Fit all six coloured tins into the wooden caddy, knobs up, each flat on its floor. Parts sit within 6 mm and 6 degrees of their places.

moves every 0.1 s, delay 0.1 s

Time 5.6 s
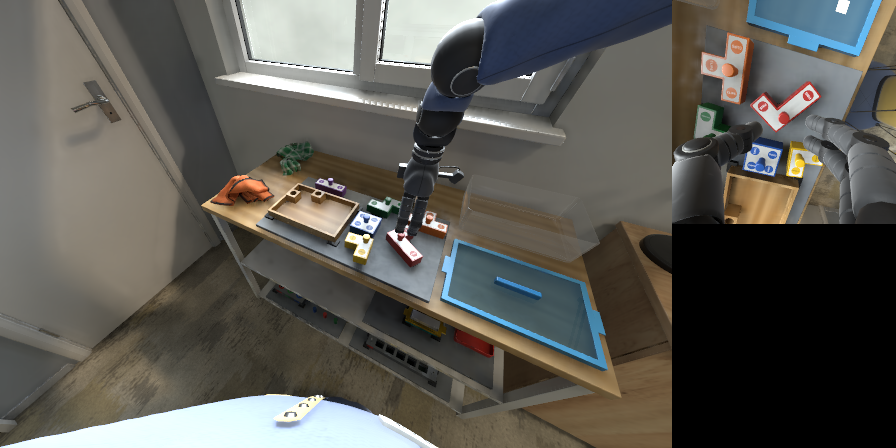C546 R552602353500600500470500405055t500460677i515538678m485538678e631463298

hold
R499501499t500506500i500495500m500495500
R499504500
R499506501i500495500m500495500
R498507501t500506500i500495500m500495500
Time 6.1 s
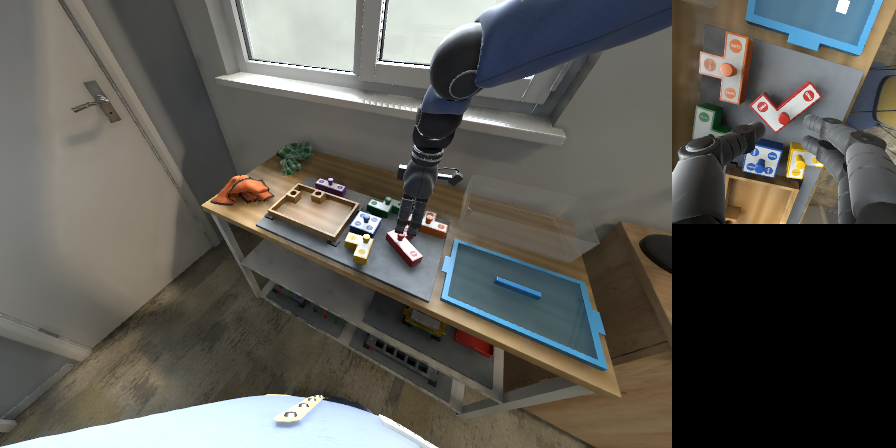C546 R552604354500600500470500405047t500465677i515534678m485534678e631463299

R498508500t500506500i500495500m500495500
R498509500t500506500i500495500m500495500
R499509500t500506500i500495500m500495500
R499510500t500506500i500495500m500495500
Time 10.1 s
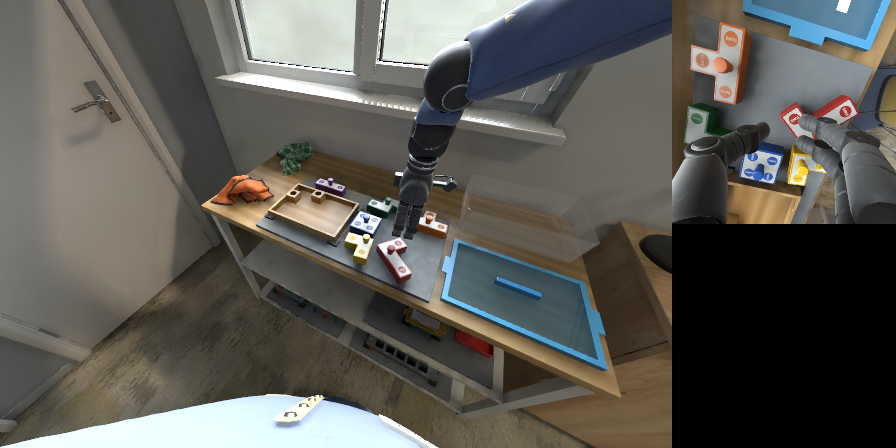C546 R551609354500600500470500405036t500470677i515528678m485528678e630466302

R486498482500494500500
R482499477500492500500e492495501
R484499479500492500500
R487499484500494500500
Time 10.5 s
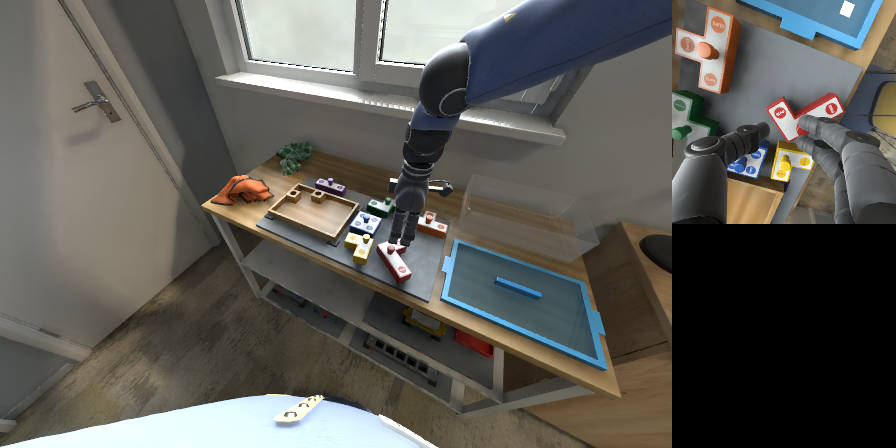C546 R545609347500600500478500402036t500470677i515528678m485528678e628464302

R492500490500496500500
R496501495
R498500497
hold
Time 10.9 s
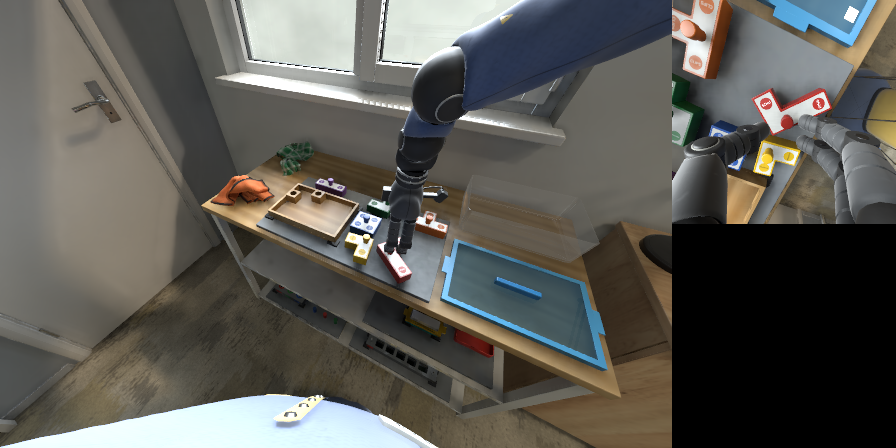C546 R542609342500600501485501401036t500470677i515528678m485528678e626463303

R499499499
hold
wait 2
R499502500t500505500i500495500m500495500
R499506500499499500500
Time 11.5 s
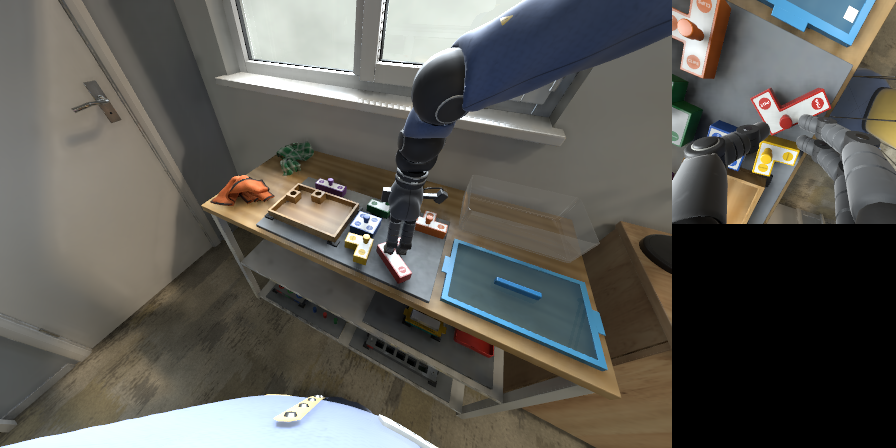C546 R542609342500600501485501401036t500470677i515528678m485528678e626464303

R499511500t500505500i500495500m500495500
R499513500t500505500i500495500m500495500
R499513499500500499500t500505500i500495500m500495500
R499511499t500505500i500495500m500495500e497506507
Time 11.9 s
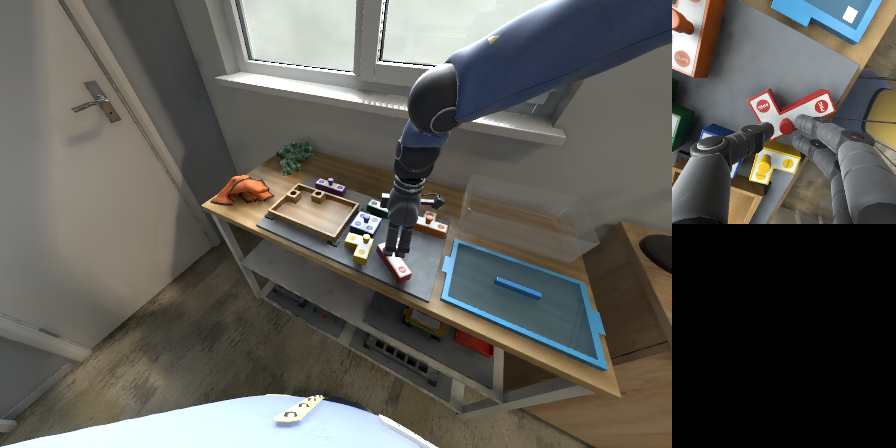C546 R542615342500600499486499401023t500476677i515522678m485522678e626467306

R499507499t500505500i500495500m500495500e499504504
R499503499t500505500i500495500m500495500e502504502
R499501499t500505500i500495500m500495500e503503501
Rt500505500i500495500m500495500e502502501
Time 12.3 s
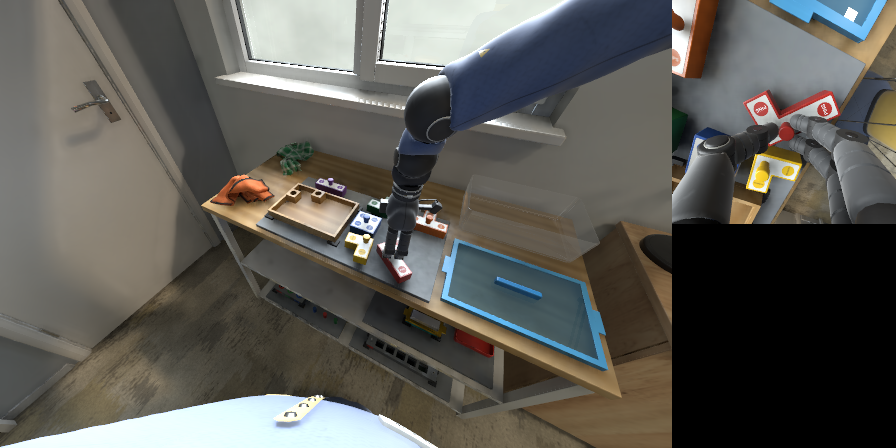C546 R542618342501600499486499401012t500482677i515516678m485517678e624468309

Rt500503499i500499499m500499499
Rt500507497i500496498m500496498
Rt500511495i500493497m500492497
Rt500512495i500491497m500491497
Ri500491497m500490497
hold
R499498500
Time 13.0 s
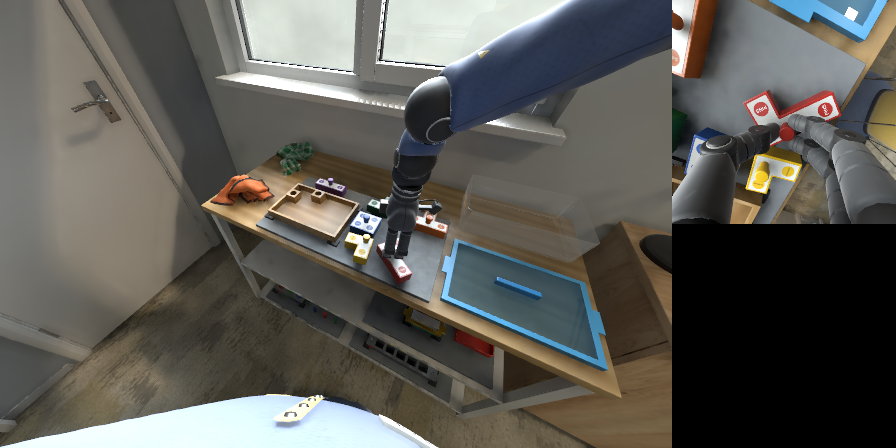C546 R542618342500600499486500401008t500484676i515514678m485515678e624468309

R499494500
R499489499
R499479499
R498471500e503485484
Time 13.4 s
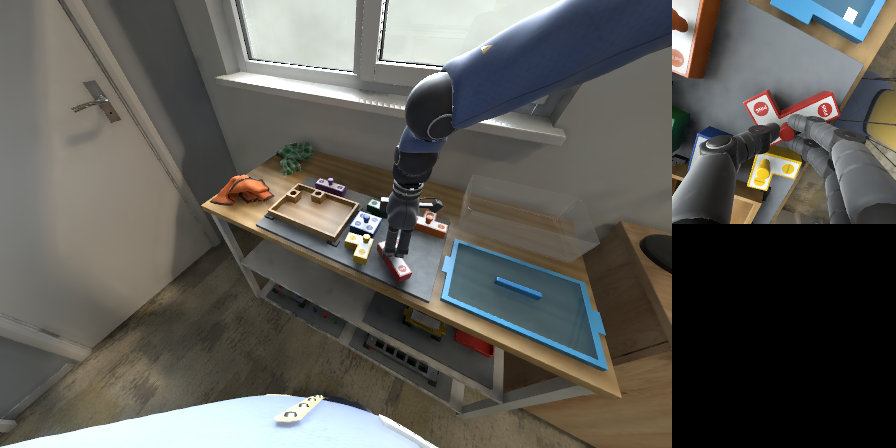C546 R542616342500600499486500401008t500484676i515514678m485515678e625467307

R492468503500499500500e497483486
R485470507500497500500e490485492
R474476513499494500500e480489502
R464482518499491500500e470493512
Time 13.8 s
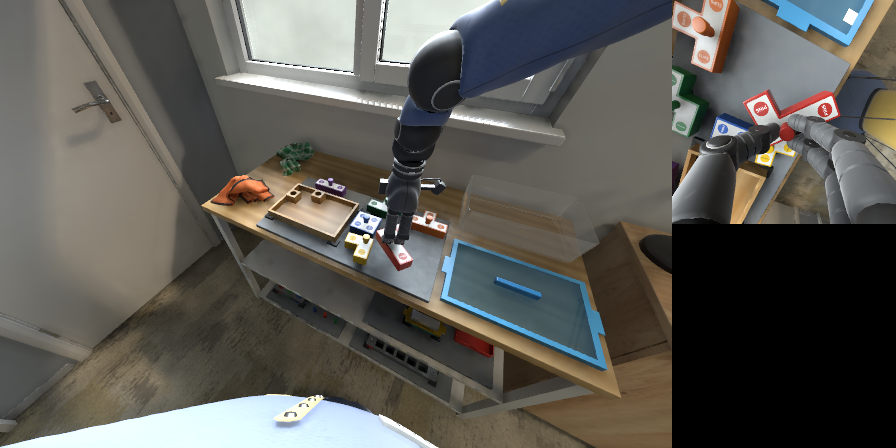C546 R539603344500600500488500401008t500484676i515514678m485515678e623460302

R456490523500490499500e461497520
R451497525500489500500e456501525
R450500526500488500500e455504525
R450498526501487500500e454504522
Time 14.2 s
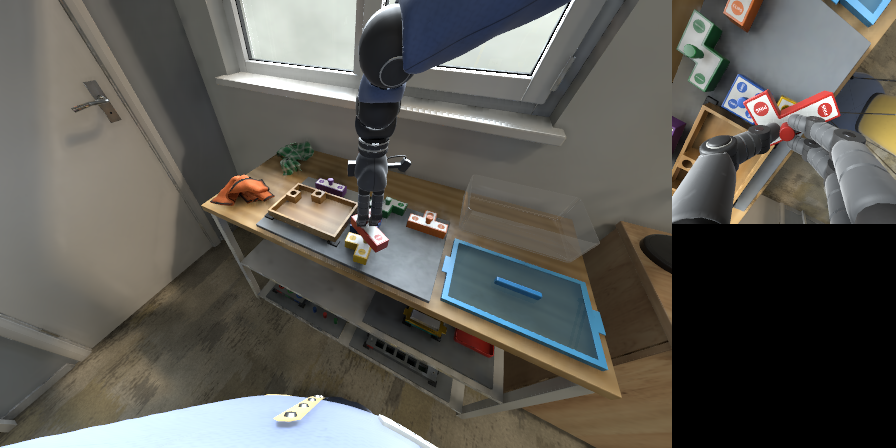C546 R521598354501600499503499400008t500484676i515514678m485515678e606457309

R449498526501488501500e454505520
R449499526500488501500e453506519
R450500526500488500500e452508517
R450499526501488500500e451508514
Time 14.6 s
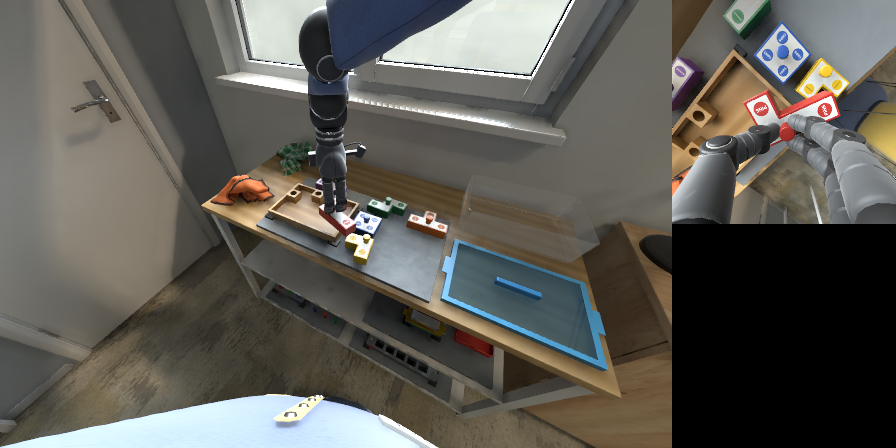C546 R499598366501600498522498403008t500484676i515514678m485515678e584459319

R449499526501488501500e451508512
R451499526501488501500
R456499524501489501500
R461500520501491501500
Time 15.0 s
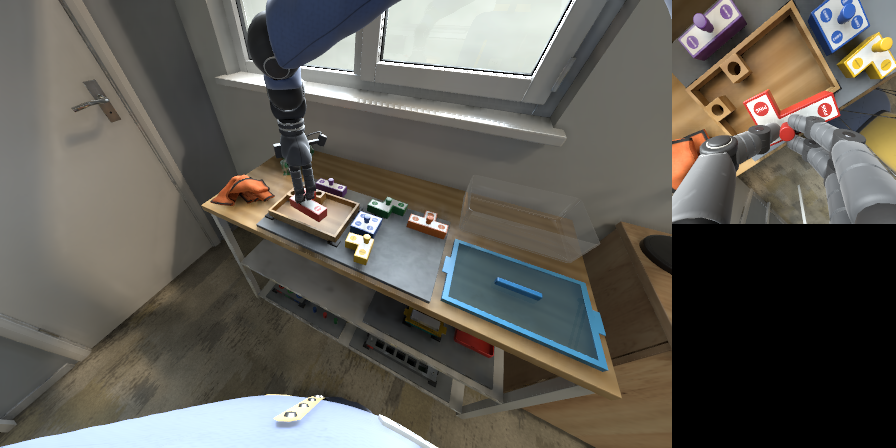C546 R477598378501600498540498408008t500484676i515514678m485515678e561462324

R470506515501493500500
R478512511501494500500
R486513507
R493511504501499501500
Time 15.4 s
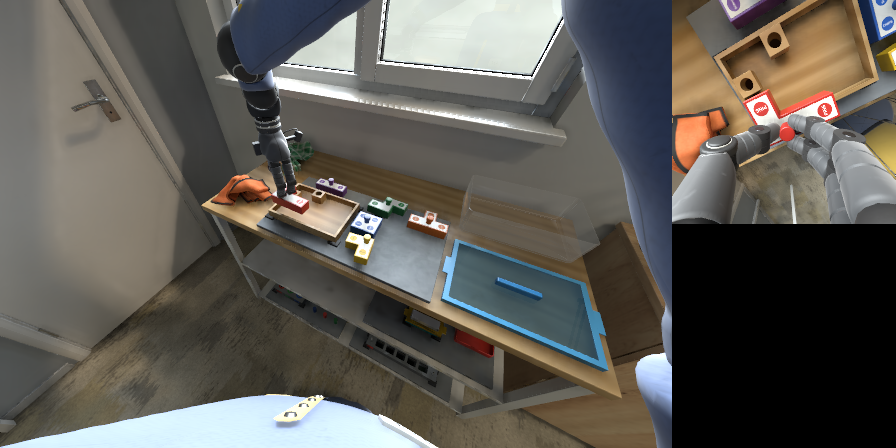C546 R463602386502600498551497414008t500484676i515514678m485515678e546467327

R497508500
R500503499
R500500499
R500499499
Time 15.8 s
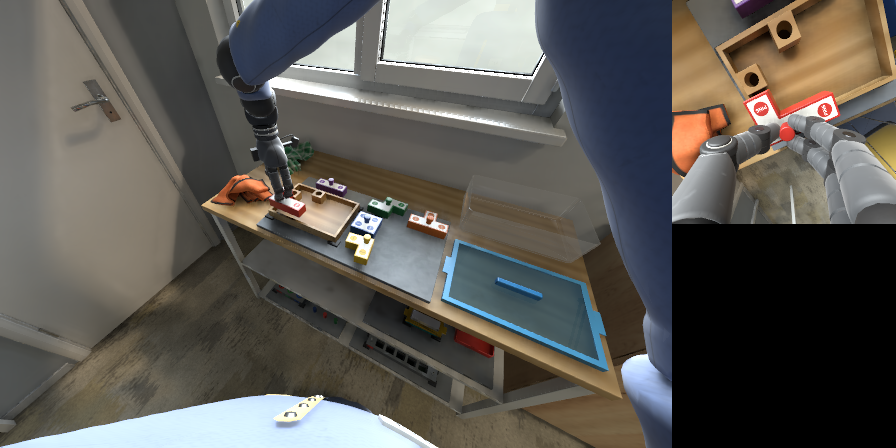C546 R461606387501600498552498414008t500484676i515514678m485515678e544470328

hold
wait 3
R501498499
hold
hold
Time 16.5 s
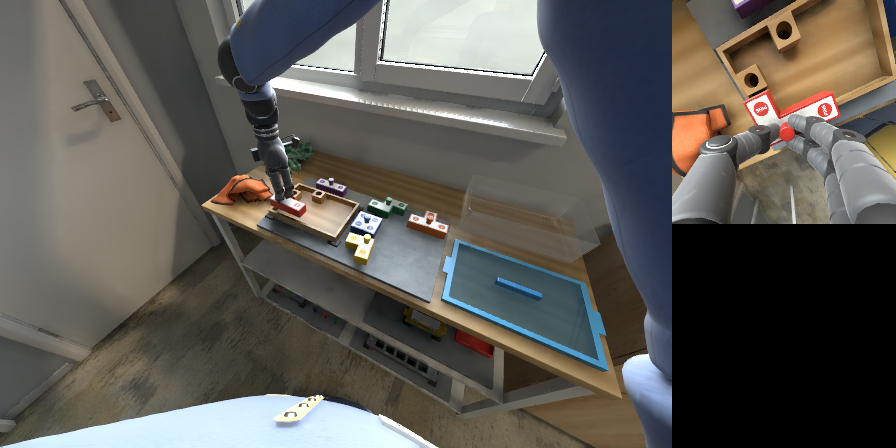C546 R462606387501600499552499414008t500484676i515514678m485515678e545470329

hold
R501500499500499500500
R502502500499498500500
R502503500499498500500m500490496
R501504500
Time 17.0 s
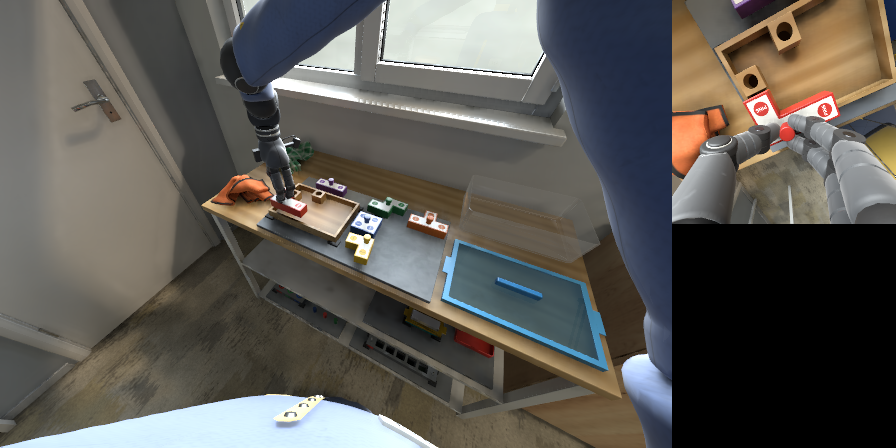C546 R462607387501600498553498415008t500484676i515514678m485515678e545471329

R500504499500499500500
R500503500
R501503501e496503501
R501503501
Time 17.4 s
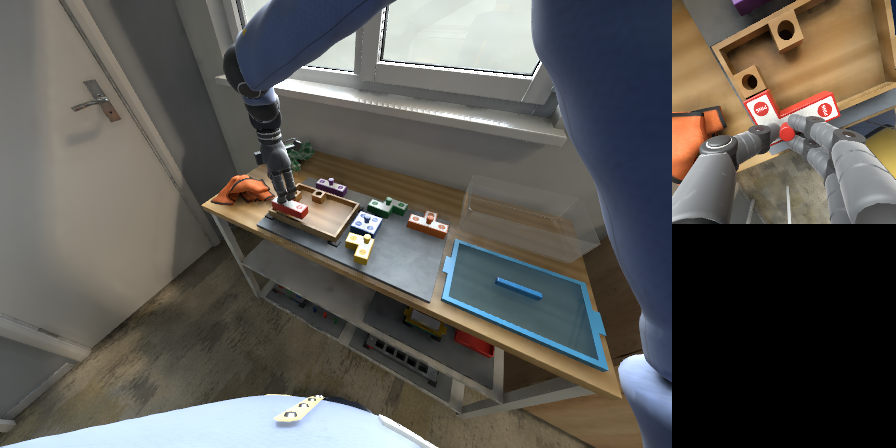C546 R463609388501600498554497416008t500484676i515514678m485515678e545472330

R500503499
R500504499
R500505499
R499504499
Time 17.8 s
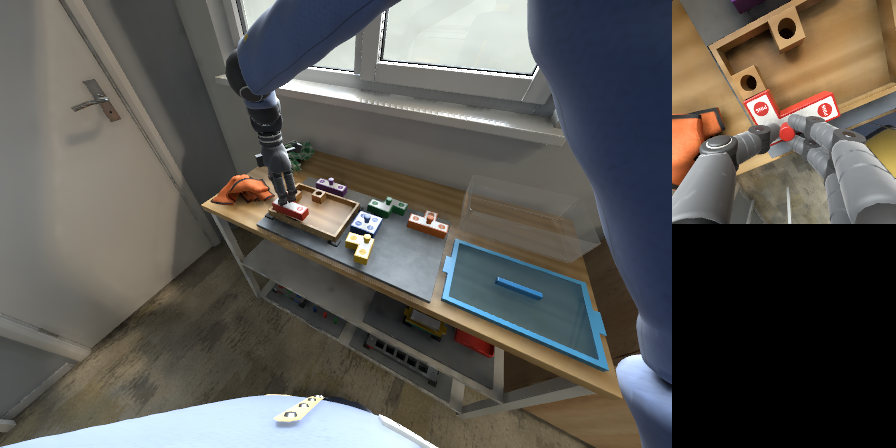C546 R463611388501600498554498416008t500484676i515514678m485515678e544472330

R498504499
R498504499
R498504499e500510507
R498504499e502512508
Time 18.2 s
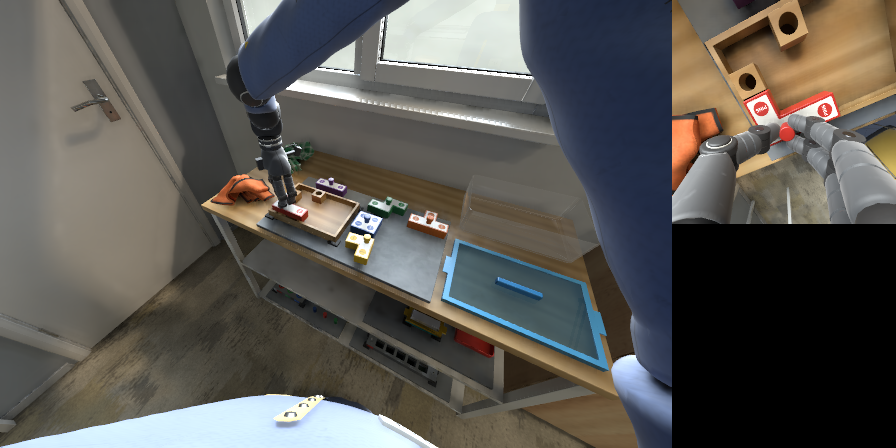C546 R462613388501600498554497416008t500484676i515514678m485515678e544474331

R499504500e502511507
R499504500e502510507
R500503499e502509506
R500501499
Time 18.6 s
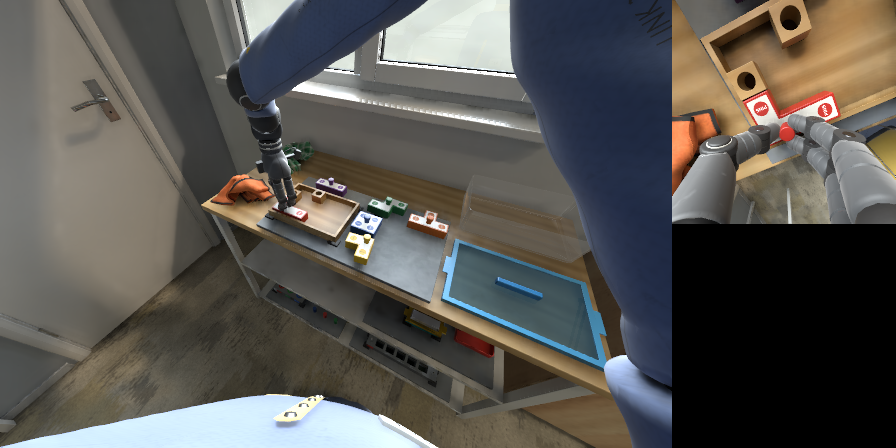C546 R462616388501600497554497416007t500484676i515514678m485515678e545478334

R500499499
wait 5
R499498499t500507497i500495498m500493497
R499497499t500502500i500499500m500498500
Rt500499500i500501500m500501500
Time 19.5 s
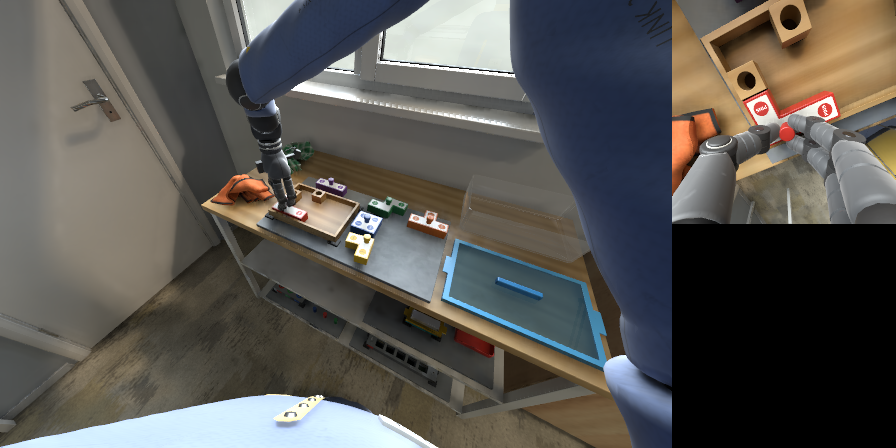C546 R462615388501600498554497416008t500484676i515514678m485515678e545478334

R500497499t500498500i500502500m500502500
R500495499t500497499i500504499m500504499
R501491498t500495500i500506500m500506500
R507485495t500488500i500513500m500512500
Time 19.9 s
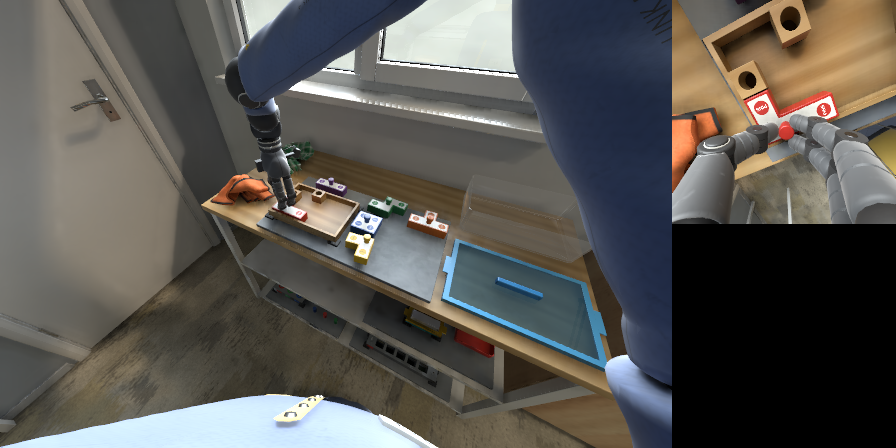C546 R462614388501600498554498416014t500481676i515517677m485518678e545478334

R515481491i500510500
R527483484500499500500i500507500m500507500
R538487478500498500500e537481490
R546492474500498500500e545482489
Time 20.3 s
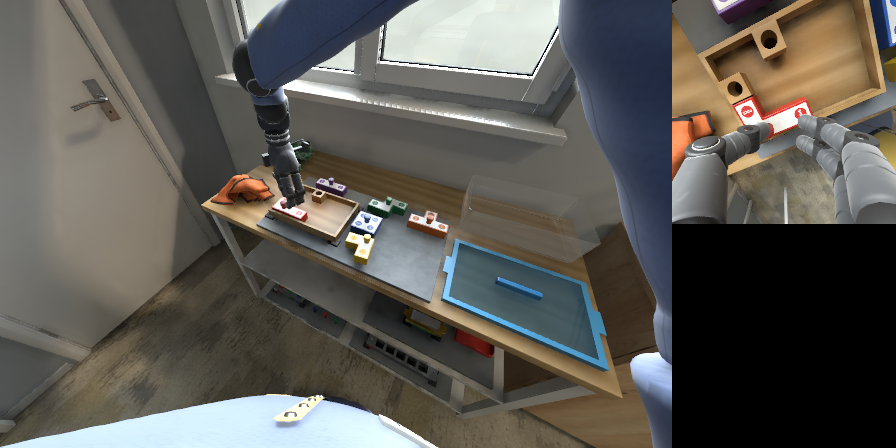C546 R471607383501600498555498417035t500470677i515527678m485528678e553472331

R551497471500498500500e550486489
R554499469500498500500e552488487
R554499469500498500500e551489485
R554499469500497500500e550491483
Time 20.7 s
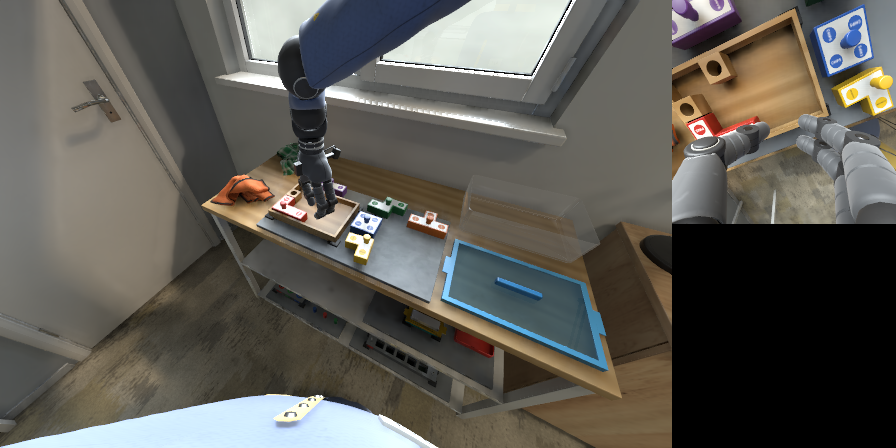C546 R493607370500600500558500418036t500470677i515528678m485528678e575464324

R553499470e548492481
R547499473499498499500e543494482
R540499476500498499500e536496483
R531499482e528497486
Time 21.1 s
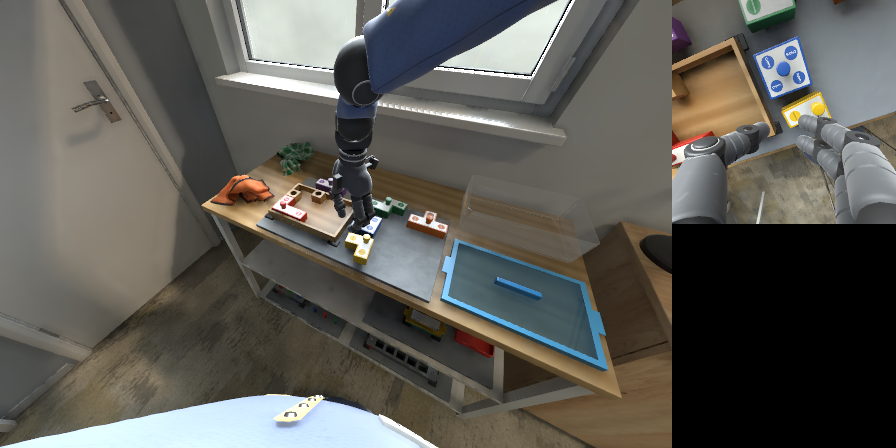C546 R516606357499600500561501420036t500470677i515528678m485529678e597460316

R522500486499499499500e520498490
R513503492e512501496
R507506496e507504501
R503505498e503504503
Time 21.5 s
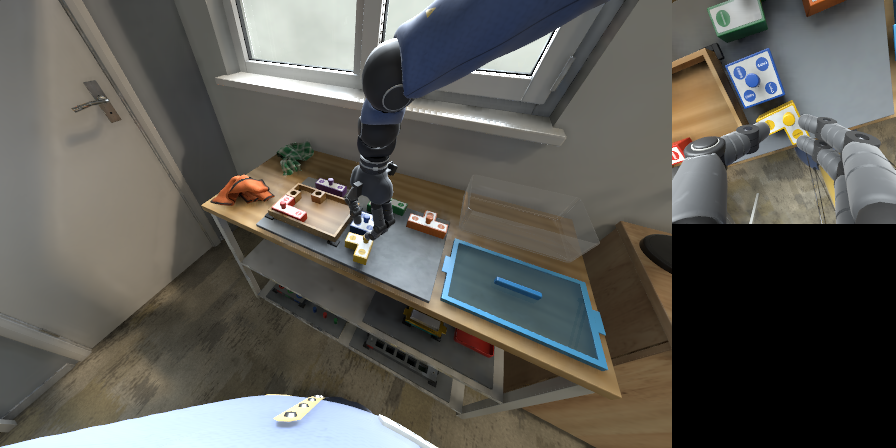C546 R525607352500600500561500421036t500470677i515528678m485529678e606459311

R500502498500500500500e501502502
hold
R499499499
hold
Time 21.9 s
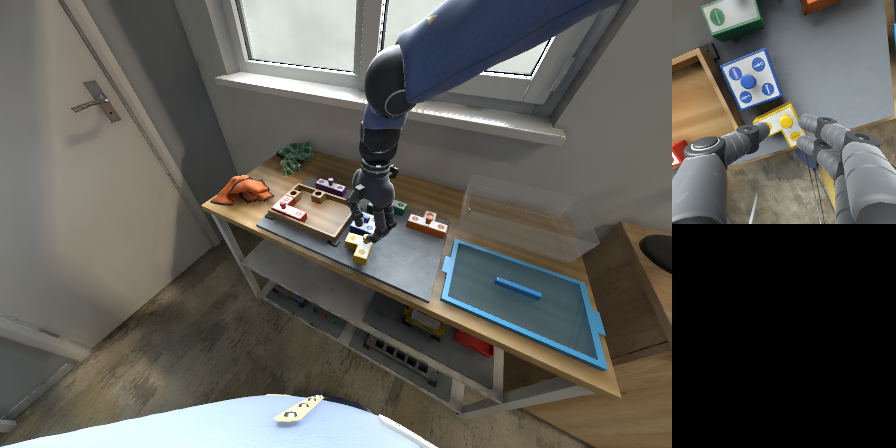C546 R525609352500600500561500421036t500470677i515528678m485529678e607460311

hold
hold
hold
R498499500
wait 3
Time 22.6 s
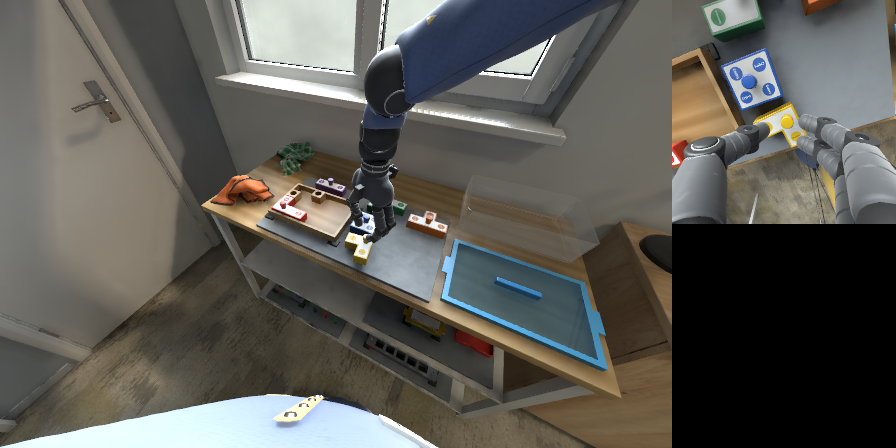C546 R525609352500600500561500421036t500470677i515528678m485529678e607460311

R500503500t500505500i500496500m500495500
R500507500
R500510500t500505500i500496500m500495500
R499512500500500499500t500505500i500496500m500495500
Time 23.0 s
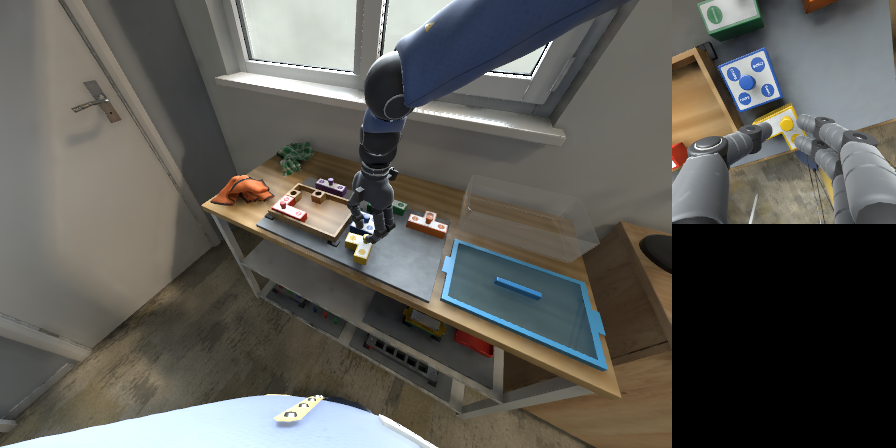C546 R526611352500600500561500421029t500474677i515525678m485525678e607461312

R499513499t500505500i500496500m500495500
R499511499t500505500i500496500m500495500
R499507499t500505500i500496500m500495500
R499504500t500505500i500496500m500495500
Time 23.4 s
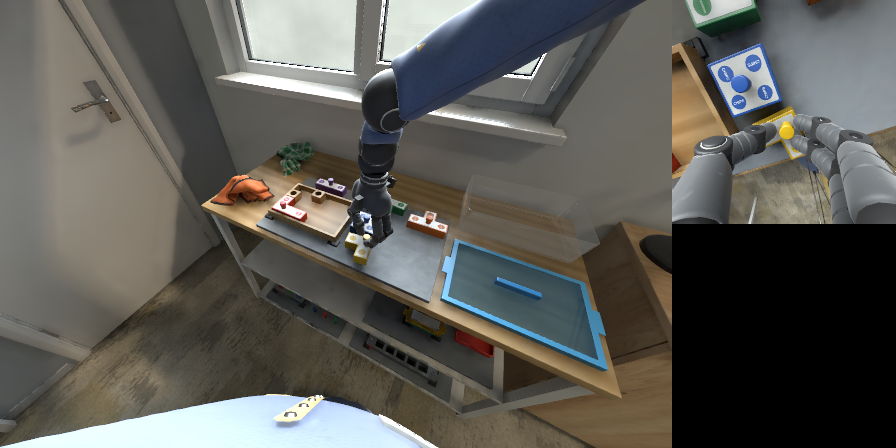C546 R526617352500600500561500421018t500479677i515521678m485519678e606464316

Rt500505500i500496500m500495500
Rt500505500i500496500m500499500
R499499499t500500499i500496501
Rt500499499i500499500m500500499
Rt500505498i500498499m500494498
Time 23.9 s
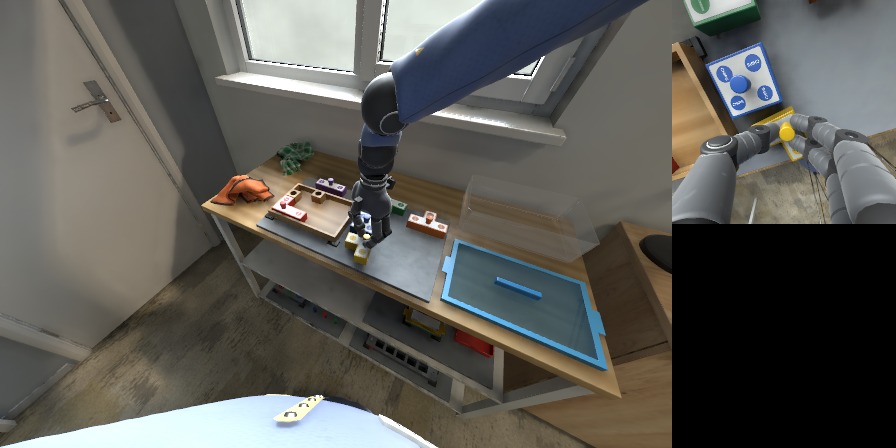C546 R526618352500600500561500421011t500483677i515516679m485517679e606465316

Rt500510497i500496498m500492498
Rt500511497m500492498
Rt500509497i500495498
R499498499m500492497
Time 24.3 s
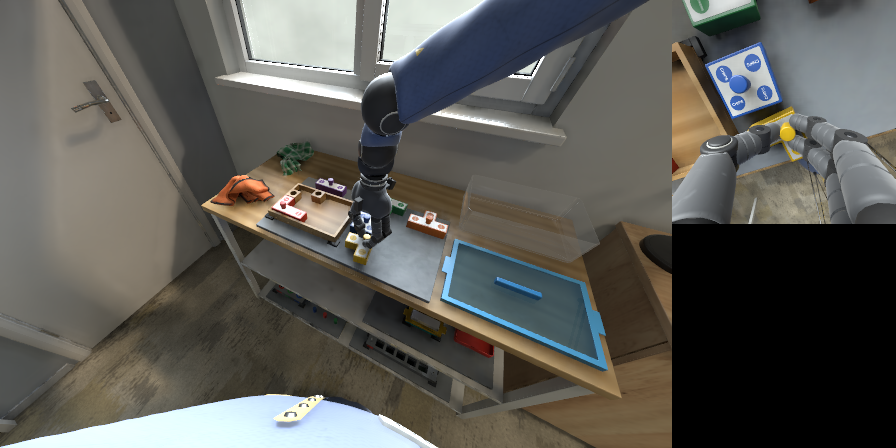C546 R526618352500600500561500421009t500485676i515516678m485516678e606465316

R499494499i500494498
R498488500
R494479505e498489491
R489471511e493486491
